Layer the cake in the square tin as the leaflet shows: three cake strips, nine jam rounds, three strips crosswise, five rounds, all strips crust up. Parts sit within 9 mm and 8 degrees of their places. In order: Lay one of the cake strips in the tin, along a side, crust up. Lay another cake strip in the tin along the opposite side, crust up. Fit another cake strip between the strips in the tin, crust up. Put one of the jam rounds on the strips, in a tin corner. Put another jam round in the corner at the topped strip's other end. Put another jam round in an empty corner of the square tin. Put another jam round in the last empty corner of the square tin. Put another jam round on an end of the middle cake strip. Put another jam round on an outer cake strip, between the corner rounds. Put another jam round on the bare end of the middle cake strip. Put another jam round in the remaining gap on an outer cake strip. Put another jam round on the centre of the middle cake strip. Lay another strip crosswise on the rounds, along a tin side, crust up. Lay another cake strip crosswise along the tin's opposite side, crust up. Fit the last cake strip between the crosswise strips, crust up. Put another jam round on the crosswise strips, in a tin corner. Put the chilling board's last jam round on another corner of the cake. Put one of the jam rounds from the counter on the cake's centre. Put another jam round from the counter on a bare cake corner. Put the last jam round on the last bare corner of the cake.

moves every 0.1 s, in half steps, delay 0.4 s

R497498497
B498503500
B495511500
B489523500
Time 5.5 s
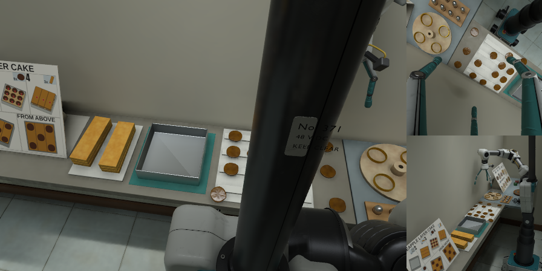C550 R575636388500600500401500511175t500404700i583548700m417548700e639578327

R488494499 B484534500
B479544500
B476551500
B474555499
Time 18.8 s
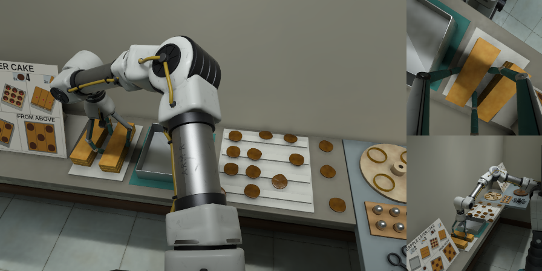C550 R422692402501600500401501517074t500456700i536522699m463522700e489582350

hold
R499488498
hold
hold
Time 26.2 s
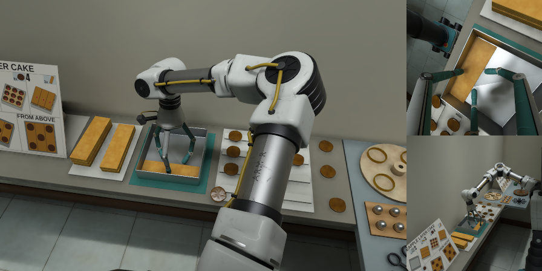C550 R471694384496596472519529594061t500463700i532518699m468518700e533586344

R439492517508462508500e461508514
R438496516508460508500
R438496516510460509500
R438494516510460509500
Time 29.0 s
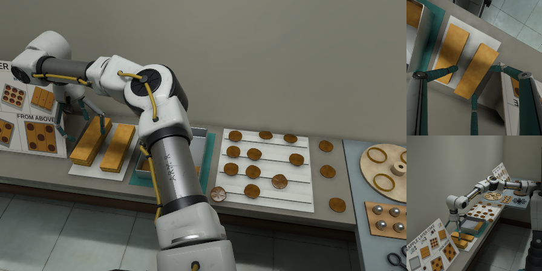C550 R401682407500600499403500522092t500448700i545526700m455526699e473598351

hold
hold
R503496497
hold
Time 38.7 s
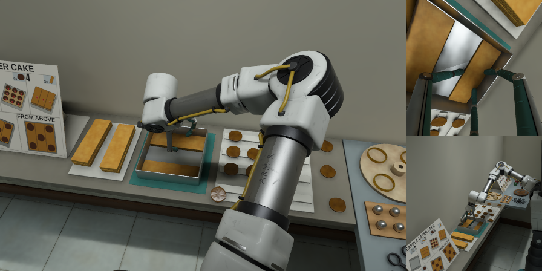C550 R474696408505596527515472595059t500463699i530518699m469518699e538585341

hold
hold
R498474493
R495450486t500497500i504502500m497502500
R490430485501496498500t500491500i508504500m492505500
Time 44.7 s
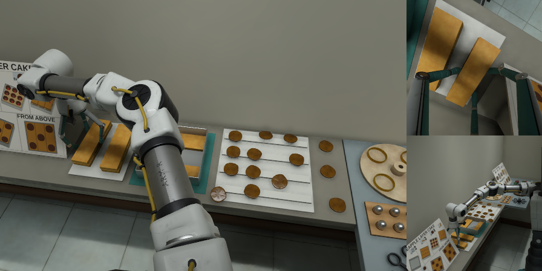C550 R399695408500600500402500522073t500456699i536522699m463522699e469606351

R501488496
hold
hold
R499498498t500504499i496497499m503497499
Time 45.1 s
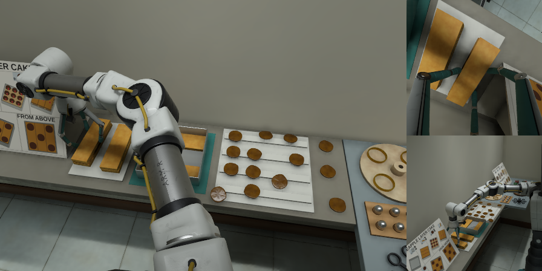C550 R399694408500600500402500522070t500458700i535521700m465521700e470605351

hold
hold
hold
hold
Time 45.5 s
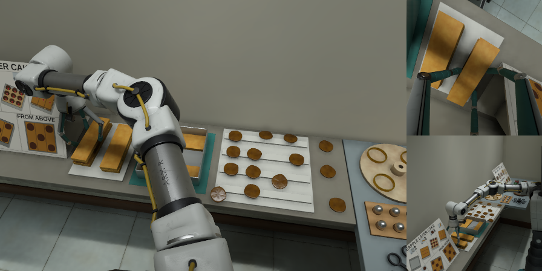C550 R400692408500600500402500522069t500458700i535521700m465521700e470605351

R503474497e496484499
R507454496500502500500i499497500e504470499
R524448494500514500500
R542464489500526500500
R563480490500538500500
R572490488500542500500
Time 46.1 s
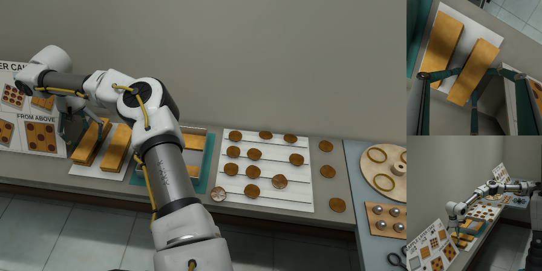C550 R399692408500600499402500522067t500458699i533520699m466520699e470604351

R576496486500544500500e577472507
R576496486500546500500
R575496485498546499500
R575498485498546499500t500507500i496496499m504496500
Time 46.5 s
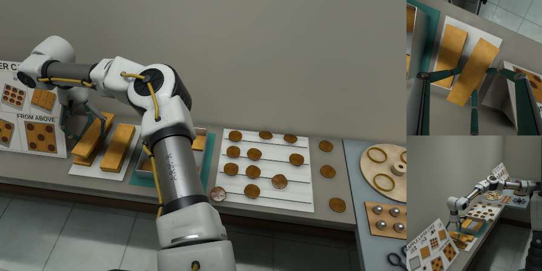C550 R406685407500600500406500535067t500459699i534520699m466520699e478597352

R575498485498544499500
R575498485500544500500e564476493
R575496485500546500500
R574496487500546500500
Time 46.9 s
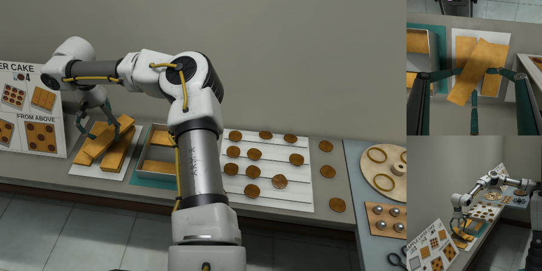C550 R420684405500600500420500560067t500459699i534520699m466520699e493592353

R574498487499546498500
R574498487499544498500
R575498485499544498500
R574496487500544500500e557480480
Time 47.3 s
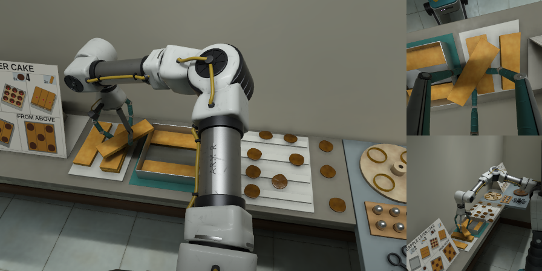C550 R433685403500600500440500580066t500460700i533520699m467520699e506587351

R572496487500546500500e556480478
R572498487500546500500e554482477
R573498485500546500500e556486476
R573498485501544498500e555486474
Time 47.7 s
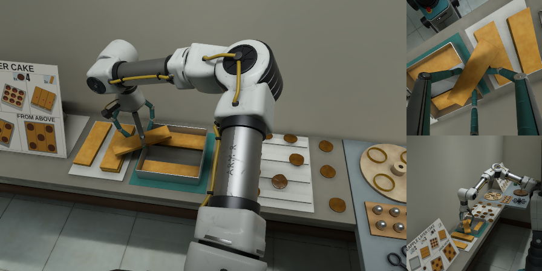C550 R447685401501600499465501594065t500460700i533520699m467520699e517584348

R568496487501540498500e548488476
R555498488498534499500e541492478
R535496493498522499500
hold
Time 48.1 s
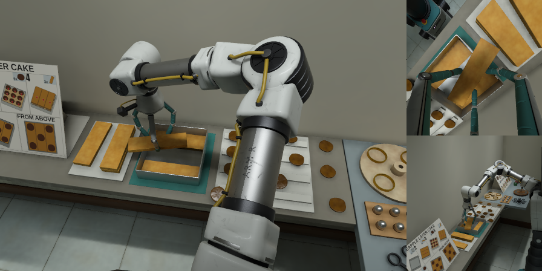C550 R461685399500600500493500600065t500460700i533520699m467520699e528580344

R501498498501504498500t500505499m502496499
hold
hold
R499496498
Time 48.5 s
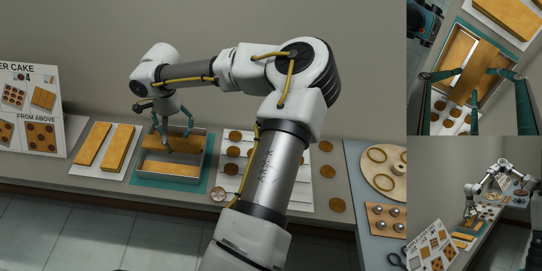C550 R472685397500600499515501599065t500460700i533520699m467520699e535578340

hold
hold
hold
hold
hold
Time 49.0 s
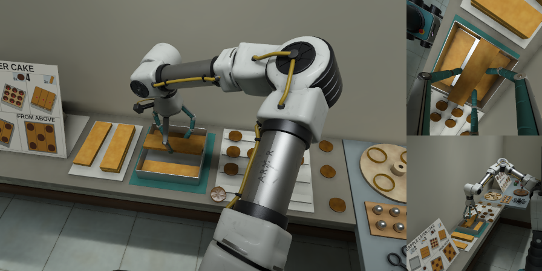C550 R472685397501600499516500599065t500460699i533519699m467519699e535577340

R497520497
R495542496
R497558497500498500500
R498554499
R499544498
R499534498t500504500i498497500m502497500
Rt500501500i499499500m501499500
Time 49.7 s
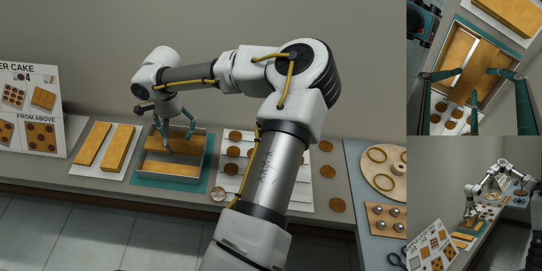C550 R472688396501600499516501599065t500460699i533519699m467519699e535579341

R499506498t500499500i500501500m499501501
R499500498i501501500m498501501e501498498
R499494498t500499500i502502500m497501501
R499490498t500498500i503502500m496502501
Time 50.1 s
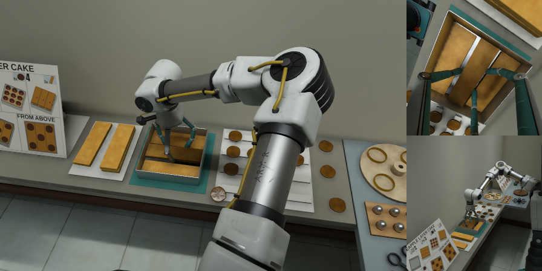C550 R472697397501600500516500599065t500460700i533519699m467519699e535584343

R499488498t500495500i507504500m492504500
Rt500494500m493504500
Rt500497500i504502500m496502500
hold
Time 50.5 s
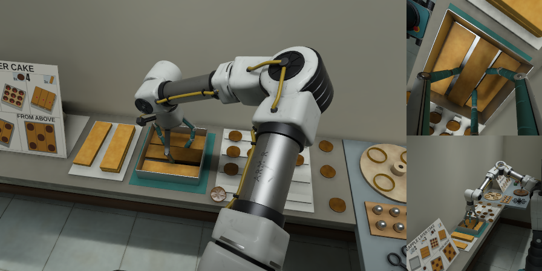C550 R472697397501600500515500599067t500458700i533520699m467520699e534583343

Rt500501500
hold
R498494499
R498474499
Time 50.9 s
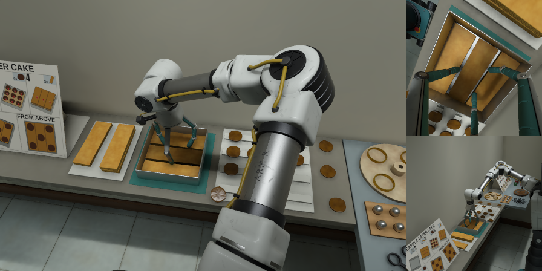C550 R472696396500600499515500599081t500453700i540523699m459524699e534583342

R502450499t500503500i498498500m502498500
R530438498t500508500i493496500m507496500
R561444496t500501500i498499500m502499500e549474464
R596464497t500506499i492496499m508496499
R616482499t500503500i498499500m502499500
R625494499t500505500i496498500m504498500e577512455
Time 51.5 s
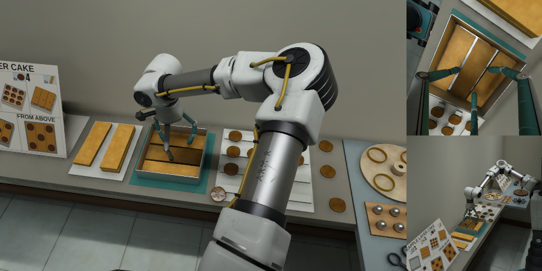C550 R473690397500600500515500599078t500455700i539522699m461523699e535581342

R627500499t500502500i498498500m503498500e573512452
R625508499t500508499i490494499m510494499e567516454
R617514497t500501500i500499500m501500500e565532458
R596522497t500506499i494496499m506496499e559548466
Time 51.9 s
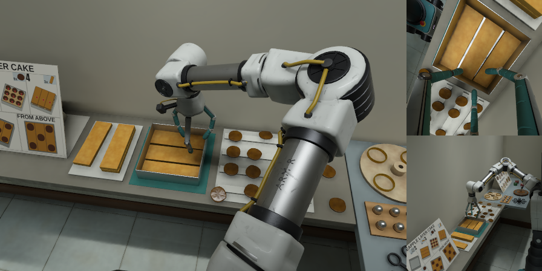C550 R490685397500600500516500599064t500462699i533519699m467519699e546578334

R571524499t500498501i504502501m496502501e543548479
R539516500e524530488
Ri504503501e510512494
hold
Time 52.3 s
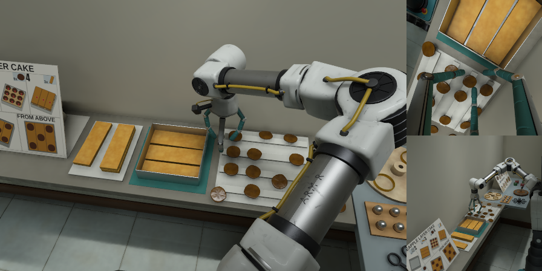C550 R513687397500600500515500599053t500466699i528516699m472516699e559581326

hold
R497500497
hold
hold
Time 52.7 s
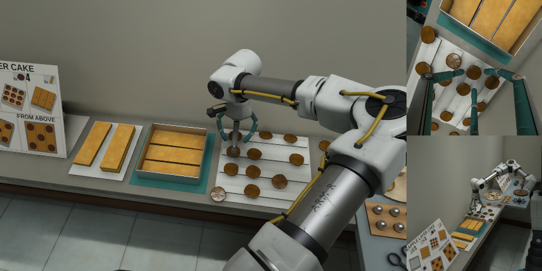C550 R520689397500600500515500599057t500465700i530517699m470517699e565587322

R497514497
R495532496
R495542496
R496538499
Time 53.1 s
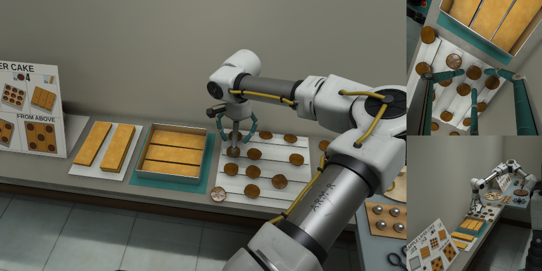C550 R520690397500600499515500599057t500465700i530518699m470517699e565587322

R496526499
R498516499t500502500i498499500m502499500
Rt500505499i495497499m505497499
R498502499t500503500i499499500m502499500
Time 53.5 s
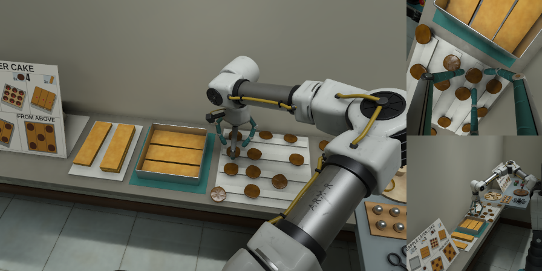C550 R519695396500600499515501599057t500465700i530518699m470517699e565589323

R498498501t500501500i499500500
Rt500504499i495497499m505497499
R498496501t500503500i499499500m502499500
Rt500504500i497498500m504498500
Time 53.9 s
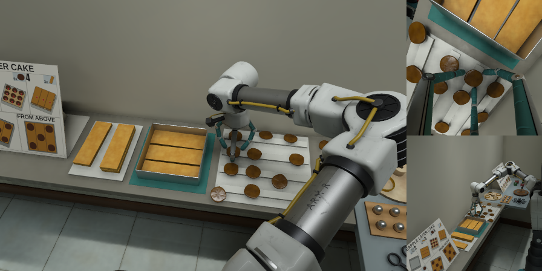C550 R519699397501600499515501599050t500469699i527516699m473516699e564591324

R498494499t500501500m501499500
R499492498t500503499i495497499m505497499
R499486498
R499482498t500504499i495497499m505497499
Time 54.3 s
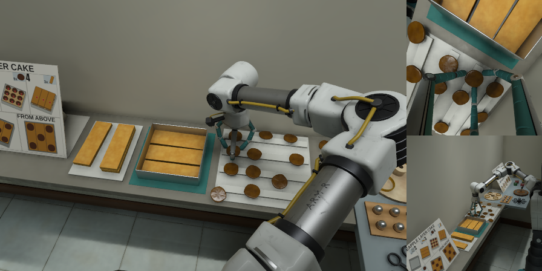C550 R519699397500600499516500599046t500471699i526515699m475515699e564591325

hold
hold
hold
R498472499
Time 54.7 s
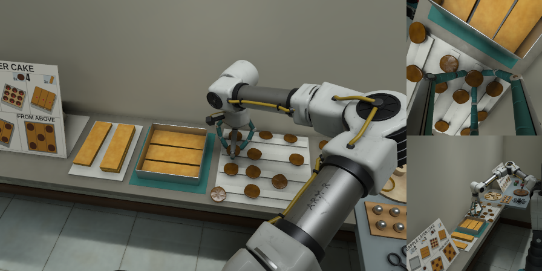C550 R519697397500600500516500599043t500472699i524514699m476514699e564591324

R493450496500502500500e498476493
R473434493499510502500e490466497
R446438485498518501500
R416456481497528503500
R395478475495536503500
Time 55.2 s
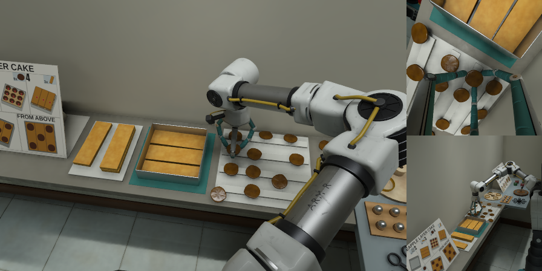C550 R519696397500600499516501599043t500473699i524514699m476514699e565590324

R385494473495542505500e456484533
R381498474495544505500e448484538
R379496471495542505500e446486537
R379498471495542505500e442488538
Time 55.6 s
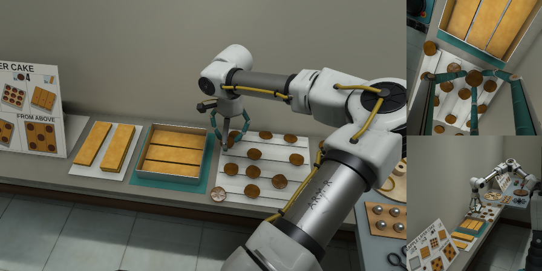C550 R511685395499600499525501597042t500473699i524514699m476514699e562584324

R381498472495542505500e440488536
R381498474495544505500e439488533
R381498472493542504500e435488532
R385502473493540504500e433494533
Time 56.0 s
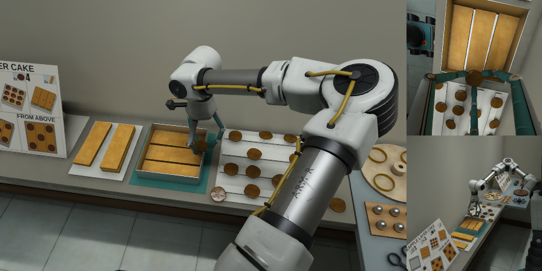C550 R490684391496600496549505587042t500473699i524513699m476514699e552580331

R409526477495532503500
R437550481498520501500
R467558485
R484546491t500502500i497499500m503497499
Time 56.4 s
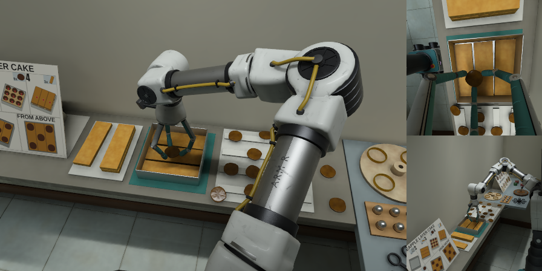C550 R469685386492600494570510570042t500473699i524513699m476514699e540577337

R493524494t500501500i499500500m501499500
Rt500499500i501500500m500501500
Rt500499500i501501500m499501500
Rt500498500i502501500m498501500
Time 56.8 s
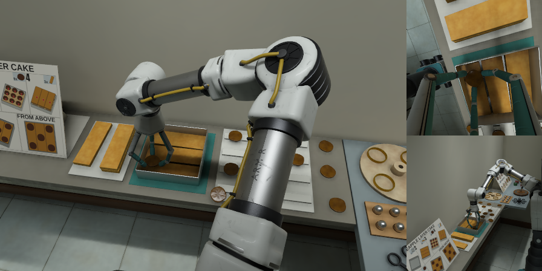C550 R456692382491599492580512559042t500473699i524513699m476514699e531579342

hold
hold
R498498499500502500500t500499500
Rt500498500i501501500m499501500
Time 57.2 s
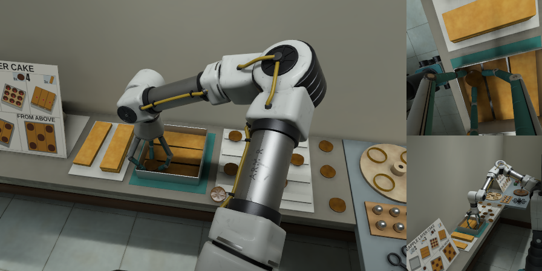C550 R455695382491599493580512559044t500472699i525514699m475515699e531581343

hold
hold
hold
R500476500
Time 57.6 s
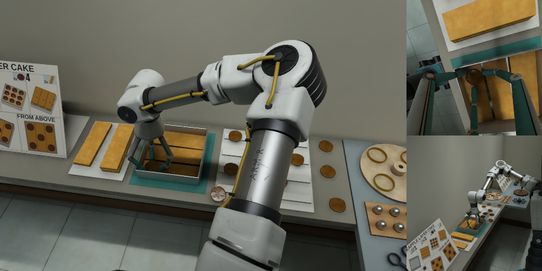C550 R455695382490599493580512559047t500470699i526515699m474515699e531581343

R506454502500498500500t500497500i503502500m497502500
R528440497502492499500t500496500i504502500
R554446486502482499500e548476468
R582464475505472497500e570480455
R602482468505466497500m499500500e585492449
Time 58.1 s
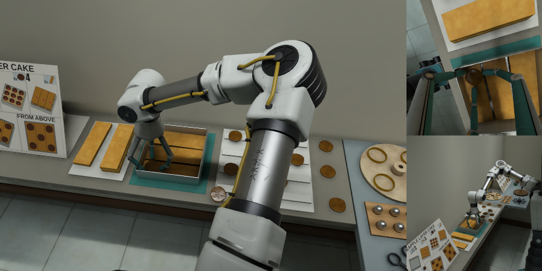C550 R455694382490599492581512558050t500469699i527516699m473516699e531581343

R614494463505462497500e593502442
R616498461505462497500e594508437
R616498461505460495500e589510433
R614498461505460495500e586514428
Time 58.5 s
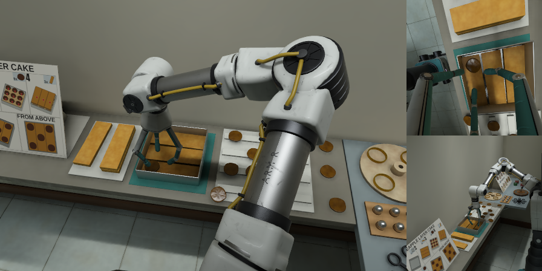C550 R464685380491599494575511566057t500465699i531517699m470518699e539576337

R614498463505460495500e588524422
R614498461504462495500e593548418
R614498461504462495500
R614500463504462495500e583562409
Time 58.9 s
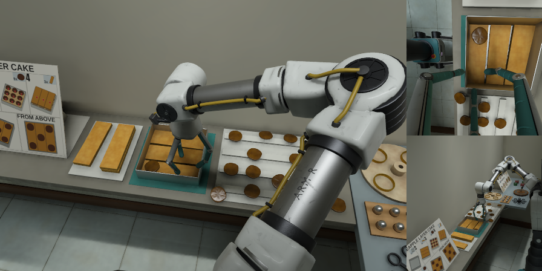C550 R485685374494600496557507582058t500465699i531518699m469517699e556576326

R614508463504464495500e576566405
R607516465502470494500e564562410
R587522472502480494500e544548429
R562522480e531542448
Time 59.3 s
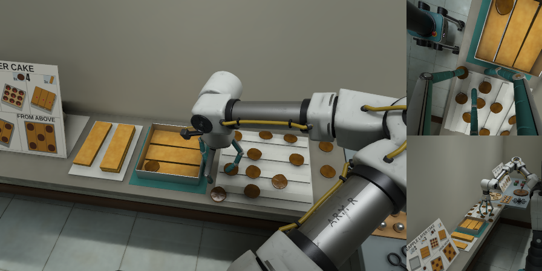C550 R507685368497600498535503593058t500465699i531518699m469517699e573583310

R532514488e516528473
R512506493e508512486
Re504506495
hold
